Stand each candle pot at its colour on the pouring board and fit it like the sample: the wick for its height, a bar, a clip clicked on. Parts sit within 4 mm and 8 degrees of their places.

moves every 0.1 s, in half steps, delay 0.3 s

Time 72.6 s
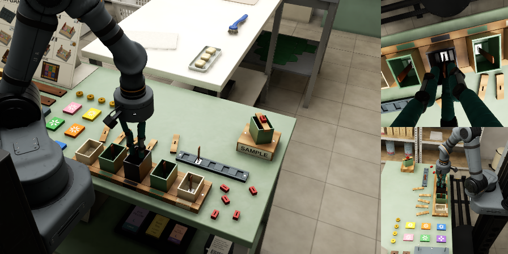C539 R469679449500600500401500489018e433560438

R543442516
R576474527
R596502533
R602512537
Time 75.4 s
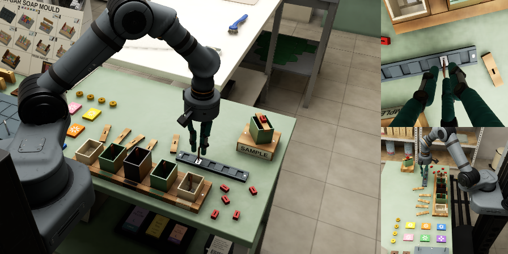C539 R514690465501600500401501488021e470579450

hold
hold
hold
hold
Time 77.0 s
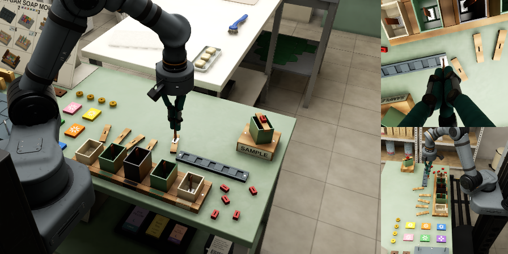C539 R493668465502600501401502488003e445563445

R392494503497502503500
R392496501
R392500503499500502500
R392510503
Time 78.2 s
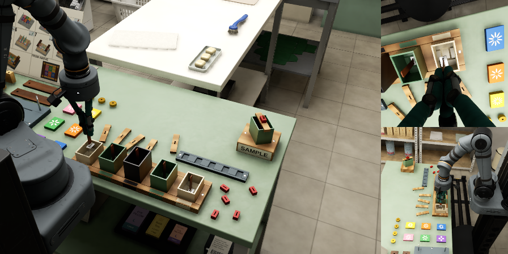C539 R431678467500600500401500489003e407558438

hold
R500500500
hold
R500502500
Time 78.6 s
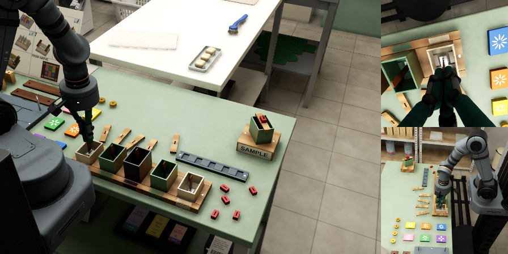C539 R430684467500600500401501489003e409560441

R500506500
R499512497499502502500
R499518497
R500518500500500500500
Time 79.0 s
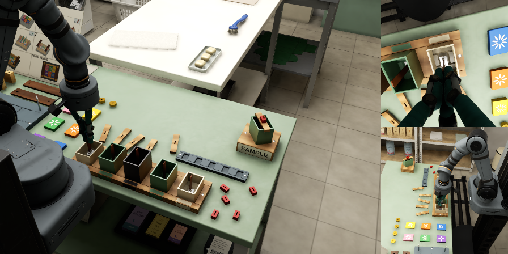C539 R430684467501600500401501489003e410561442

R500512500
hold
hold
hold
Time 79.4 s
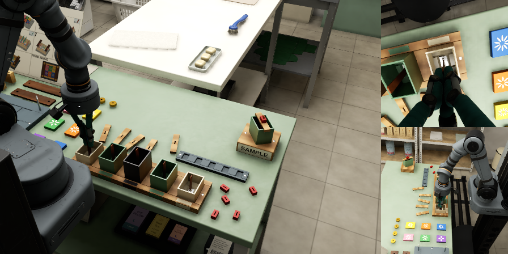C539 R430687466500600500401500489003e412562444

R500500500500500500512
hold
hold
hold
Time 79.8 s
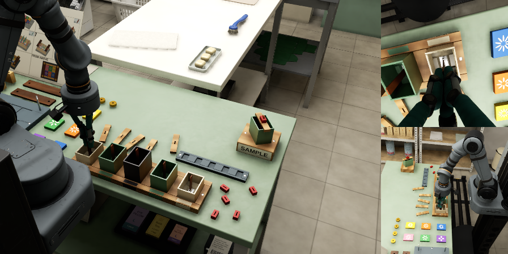C539 R430688466500600500401500489003e412562444

hold
hold
R500488500
R500464500
R506456521500504500529
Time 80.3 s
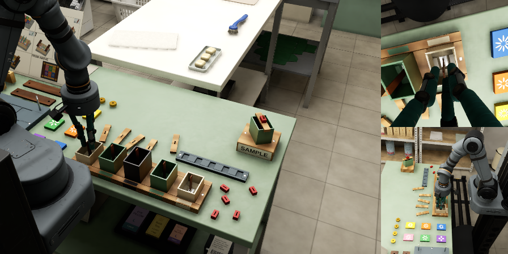C539 R430688466500600500401500489018e412562444

R512468554500510500500
R520492582500514500500
R523512598500516500500e523536564
R522534595500516500500
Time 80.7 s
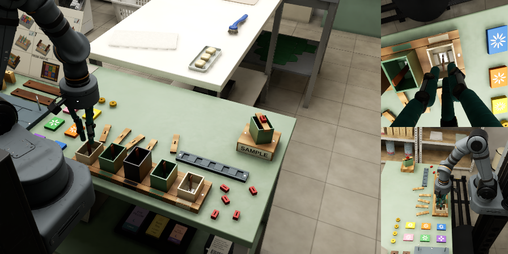C539 R430682468500600501400500490018e409560441

R517556579500514500500
R513564559503512499500
R509558532
R503540509
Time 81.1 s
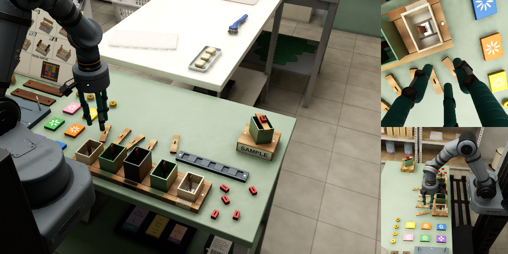C539 R435684487500600499400500502047e413566454

R500518500
R500504500502500501500
hold
R500500500
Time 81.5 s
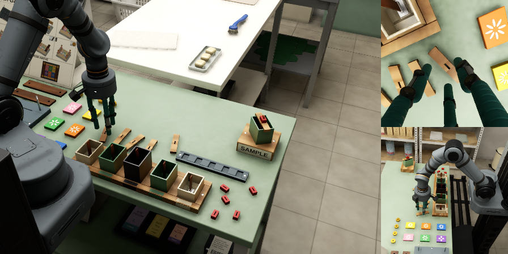C539 R437696496501600499400501507047e418575465

R500504500
R500512500
R499520502
R500522500
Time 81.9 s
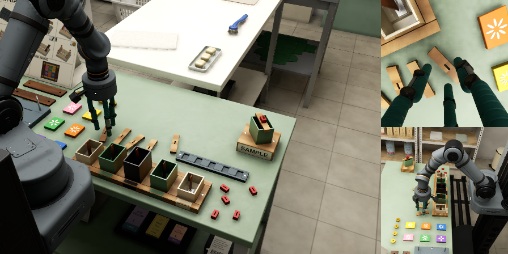C539 R437696496500600500400500507047e418575465

R500516500
hold
hold
R500500500500500500460
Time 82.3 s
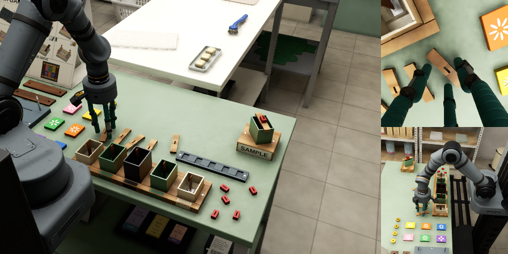C539 R437700496500600500400500507047e419578467

R500500500500500500460
R500500500500500500460
R500500500500500500460
hold
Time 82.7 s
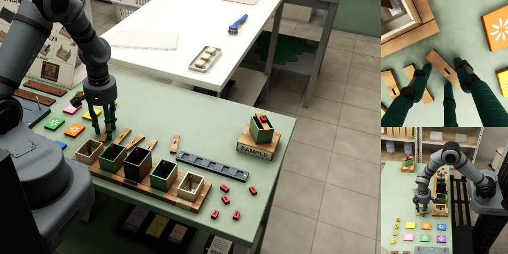C539 R437701496500600500400500507041e419578467

hold
hold
hold
R500496500
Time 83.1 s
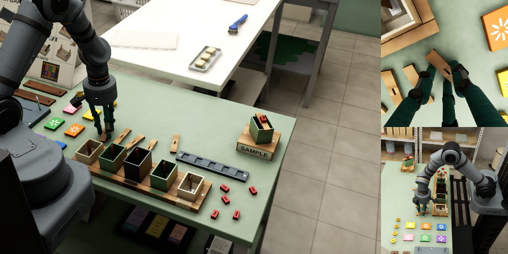C539 R437701496500600500400500507030e419578467

R501476498
R499450496500502500500
R497424484500506500500
R493410468499510502500
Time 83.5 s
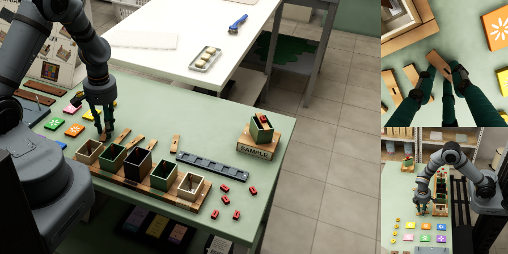C539 R437700496500600500400500507030e419578467

R489416444499516502500
R485434422497524501500
R483458404497530501500
R480482399496532501500
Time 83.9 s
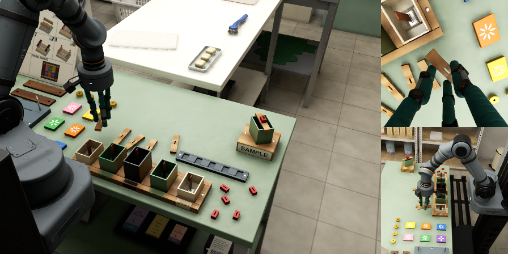C539 R436683491500600501401500513030e415568457

R483508415496526501500
R488524439496518501500
R493524468498510499500
R499514491498504499500e499508496
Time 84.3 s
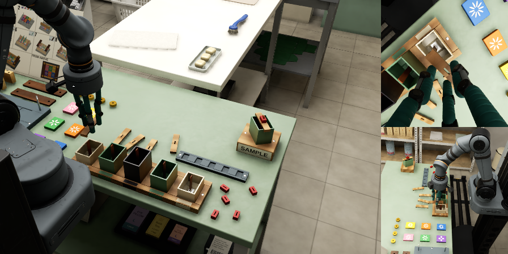C539 R431676469500600501407500536030e407558438

R499506497e498506499
hold
hold
hold
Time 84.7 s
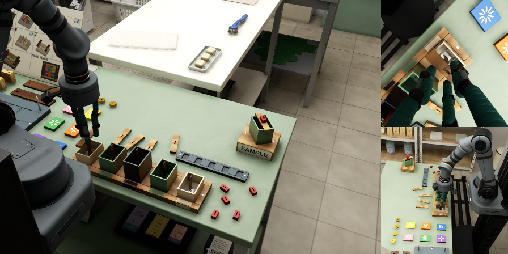C539 R430679464500600500408500540030e407559437

R500510500
R500518500500498500500
R500522500
R500522500
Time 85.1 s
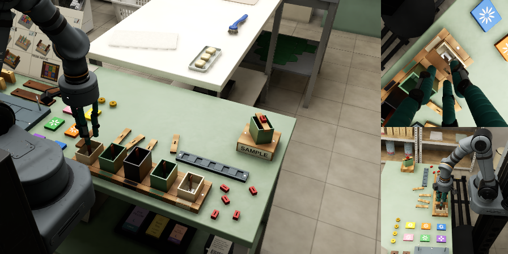C539 R430680464500600500408500540030e408559438

R500522500
R500522500
R500522500
R500520500
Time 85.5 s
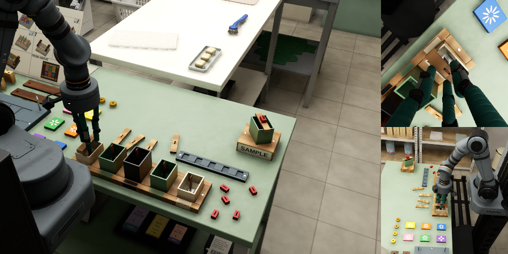C539 R430685464500600500408500539030e410561441

hold
R500502500
hold
hold
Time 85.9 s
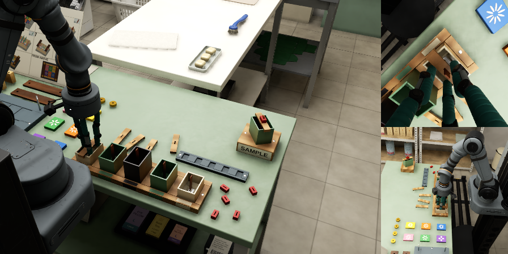C539 R431689465500600500408500539030e412563443

R500500500
hold
hold
hold
R500500500500500500512
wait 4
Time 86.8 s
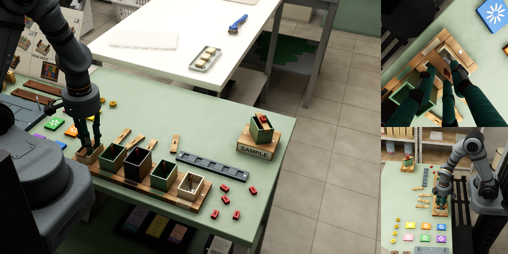C539 R431689465500600500408500539030e412563443

hold
R500494500
R503474505
R515462519500500500505e487492483
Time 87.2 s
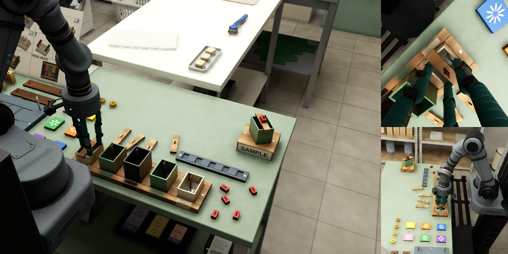C539 R431689465500600500408500539042e412563443

R537472548
R554488572
R565506584
R563524579
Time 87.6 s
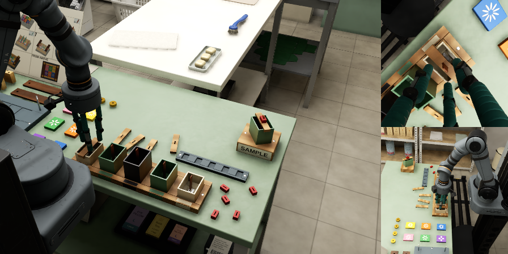C539 R432684466500600500408500539043e410561441

R553542570
R541554555
R525554533
R510542514
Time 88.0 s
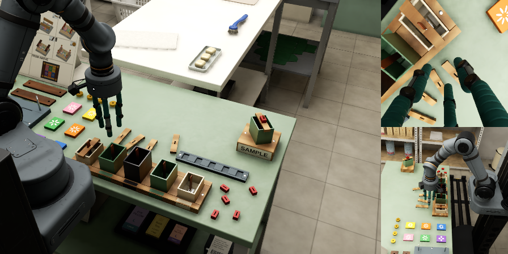C539 R445685483500600499408501539047e420567453

R503520503
hold
hold
hold
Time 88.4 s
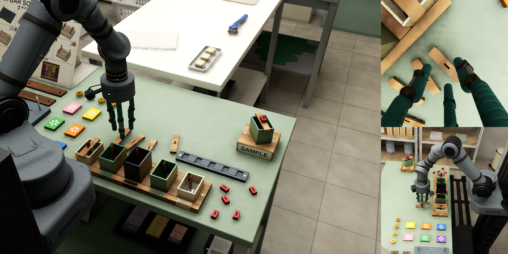C539 R451696491500600499408500539047e428576463

R498510499
R499518497500502500500
R499520497
R500518500
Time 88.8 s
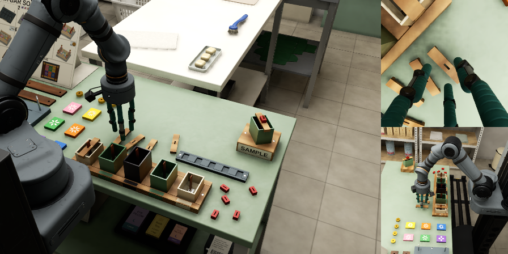C539 R451696491500600500408500539047e428576463

R500512500
hold
hold
R500498500502500501460
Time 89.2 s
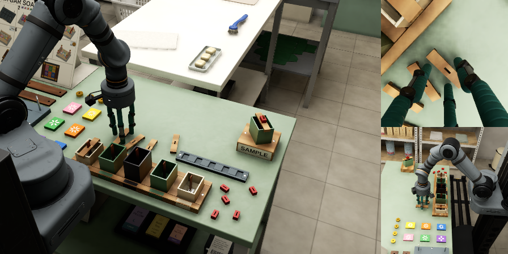C539 R451700491500600500408500540047e429578464

R500500500502500501460
R500500500500500500460
R500500500500500500460
hold
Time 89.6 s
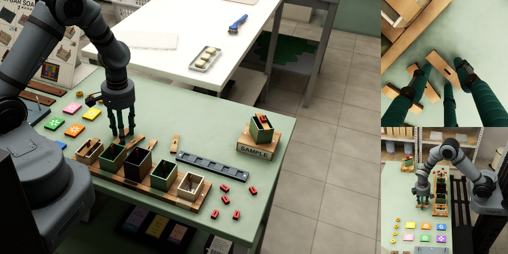C539 R451701491500600500408500540043e429579464

hold
hold
hold
R500496500
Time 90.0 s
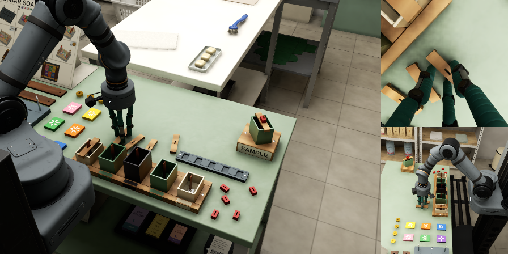C539 R451701491500600500408500540031e429579464

R500478500
R501454498
R500428494
R499410485e467454453
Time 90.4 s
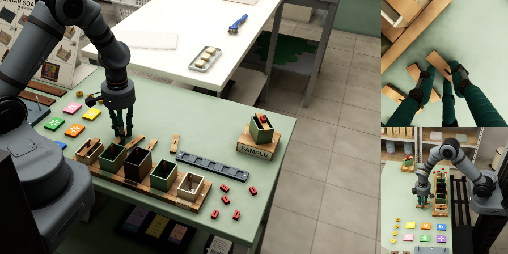C539 R451700491500600500408500540030e429578464

R498406468
R497412451
R500438429
R500464410
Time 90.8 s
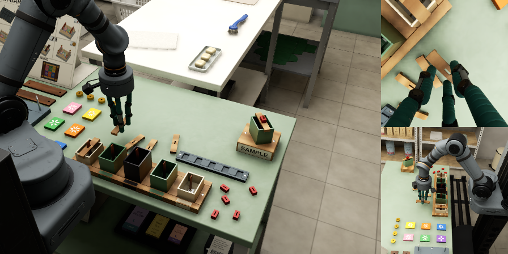C539 R451683489500600501408500540030e422567453

R498486401
R497502400496500501500
R499516420
R499524443
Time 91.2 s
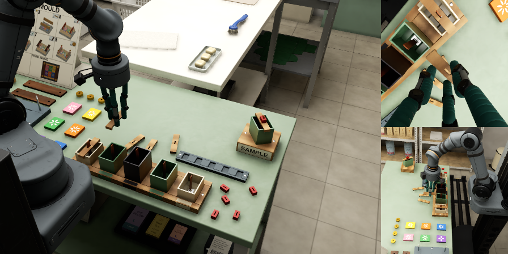C539 R451671474500600502408499540030e417560442

R500522468
R499514489
hold
hold
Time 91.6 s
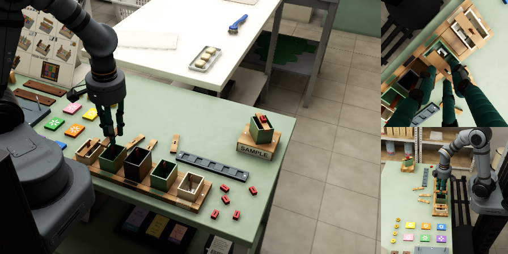C539 R450673457500600501408499540030e415557434

hold
R500510500500498500500
R501518498
R500522500
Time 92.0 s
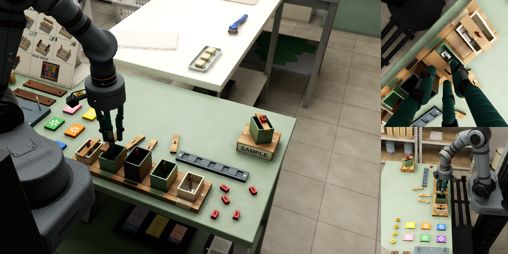C539 R450675456500600500408500540030e416558435

R500522500
R500522500
R500522500
R500522500
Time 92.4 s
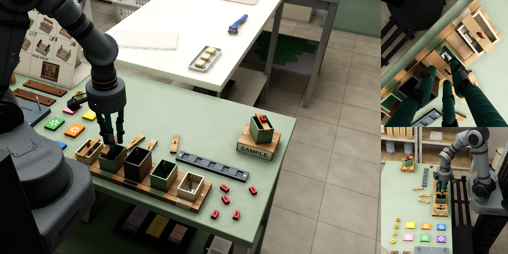C539 R450679456500600500408500539030e419559437

R498520499
hold
R500502500
hold
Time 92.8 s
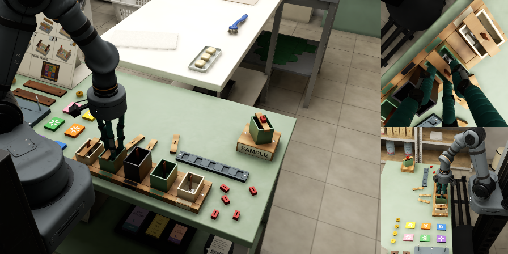C539 R450684456500600500408500539030e422561438

hold
R502502501500500500512
hold
hold
hold
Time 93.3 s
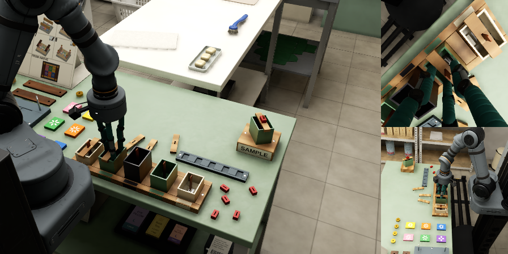C539 R450685456500600500408500539030e422561439

hold
hold
R501492503
R504472508500502500500
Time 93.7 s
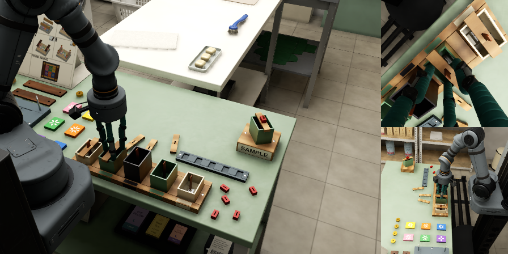C539 R450685456500600500408500539041e422561439

R513462532500508500505
R527472567500516500500
R538492592500522500500
R539512599500524500500
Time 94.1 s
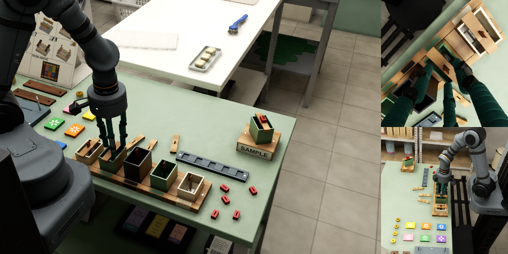C539 R451679459500600500409500542042e420560438

R534538584502522501500e542544560
R526566563502516501500
R513576538503510499500
R506566519
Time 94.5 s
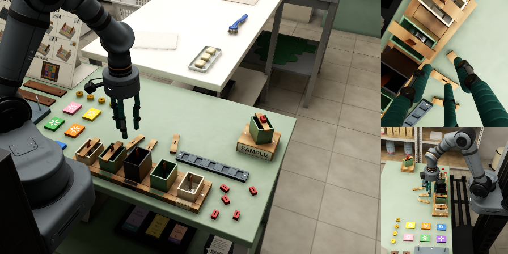C539 R459680476500600499417501555047e425563448

R502542507
R500516500
hold
hold
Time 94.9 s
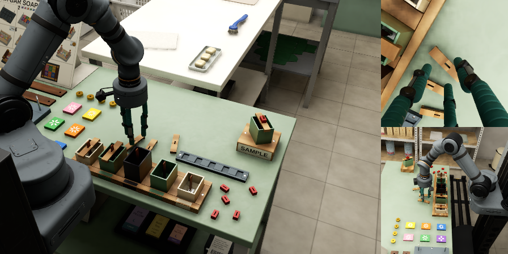C539 R461696484500600499420501560047e434575459

hold
R500510500
R500520500
R499522502
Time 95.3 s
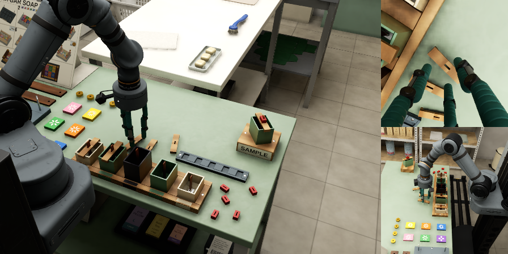C539 R461696484500600500420501560047e434575459

R499518502
R500510500
R500504500502500501500
hold
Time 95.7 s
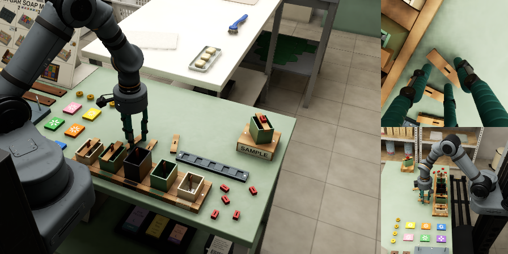C539 R461700484500600499420500560047e436578460

R501500498500500500460
R501500498500500500460
R500500500500500500460
R500500500500500500460
